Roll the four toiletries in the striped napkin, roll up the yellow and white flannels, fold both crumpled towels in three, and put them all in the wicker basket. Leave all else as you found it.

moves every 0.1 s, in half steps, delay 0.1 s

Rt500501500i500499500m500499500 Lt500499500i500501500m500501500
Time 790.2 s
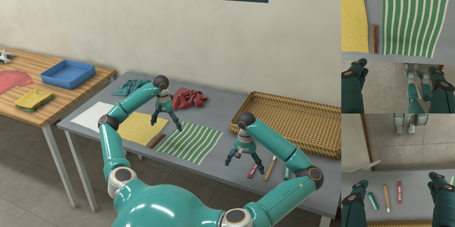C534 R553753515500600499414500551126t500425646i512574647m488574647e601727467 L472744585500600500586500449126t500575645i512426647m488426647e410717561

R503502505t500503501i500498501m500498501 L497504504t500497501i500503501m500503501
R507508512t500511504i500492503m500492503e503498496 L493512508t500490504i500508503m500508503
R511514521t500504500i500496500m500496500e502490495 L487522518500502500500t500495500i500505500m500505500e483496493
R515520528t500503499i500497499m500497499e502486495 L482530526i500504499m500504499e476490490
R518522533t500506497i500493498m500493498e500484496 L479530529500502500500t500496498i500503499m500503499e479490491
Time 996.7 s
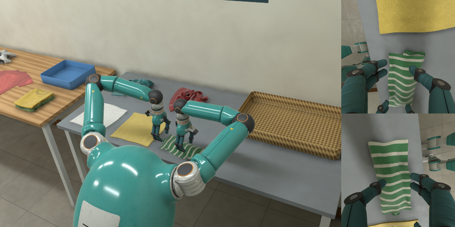C534 R494771580503600503436504424053t500464646i512535647m488535647e554713536 L464767600503600503559496581048t500533646i512468647m488468647e390692612

R500502530t500494500i500506500m500506500 L483494532497492504500i500497500
R499502528498500501500t500497500i500504500m500504500 L483492532496492502500t500503500i500496500m500496500
R497502529498498501500t500494500i500506500m500506500 L483494532498492501500
R500504530497498504500t500496500i500504500m500504500 L482494530498492501500t500503500i500497500m500497500
R500506525t500494500i500506500m500506500 L484494529498492501500
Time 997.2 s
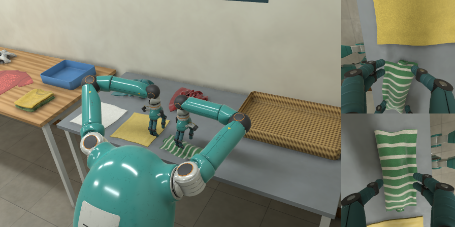C534 R493772588501600500437500423067t500457646i512542647m488541647e551715540 L459766608501600501553499585057t500537646i512464647m488464647e385693612

R500510521498500501500i500504500 L487496523499494503500i500498500
R499514512498500501500 L493498513
R500518504t500499500i500501500m500501500
R501518502 L500498500
R500520500498500501500e502502499
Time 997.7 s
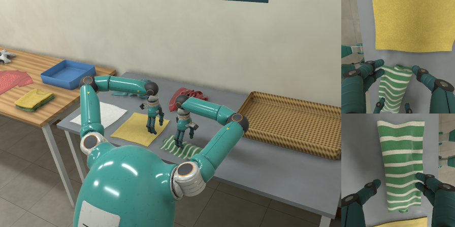C534 R493776590500600499437499423074t500454646i512545647m488545647e550718541 L457765611500600500551500586059t500539646i512462647m488463647e383694612

R500520500e503508501 L500500500
R500520500499500503500t500501500e503510501
R500520500m500499500
R500518500498500501500
R500516500
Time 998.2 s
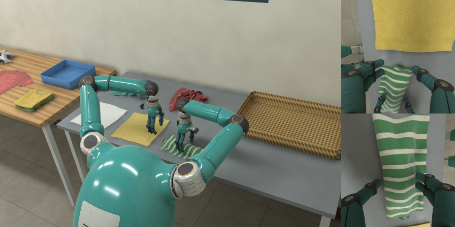C534 R493781590498600497437497423074t500454646i512545647m488545647e551720542 L457765611500600500551500586059t500539646i512462647m488463647e383694612

R500512500498500501500
hold
R500502500
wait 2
Rt500502500i500499500m500499500
R499500498t500505500i500497500m500496500
Ri500495500m500495500
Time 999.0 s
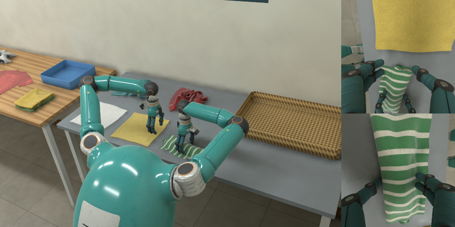C534 R493783590498600497437496423072t500455646i512545647m488544647e551721542 L457765611500600500551500586059t500539646i512462647m488463647e383694612

R499500498t500505500
R499500498t500504500i500495500m500495500
R498500496t500502500i500499500m500499500
Rt500505499i500496499m500496499
R499500498t500506499i500495499m500495499
